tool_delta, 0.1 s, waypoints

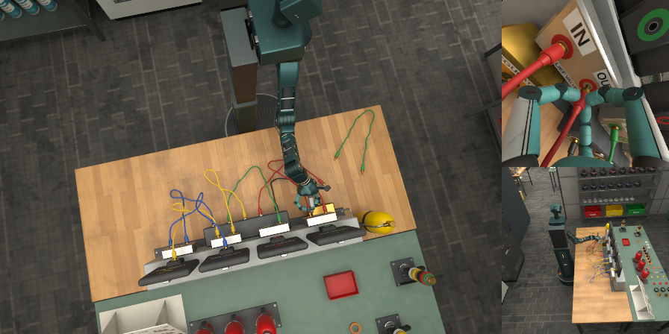R 276 1324 -20, 14 41 -90, -81 -48 -34, 13, tips 0 -17 136, 8 4 133, -15 9 135. Base. Camera 1482, 0 99 14, 100 0 0

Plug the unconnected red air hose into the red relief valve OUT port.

R500501501500500500487t500515488i495497497m518485482 B501500500
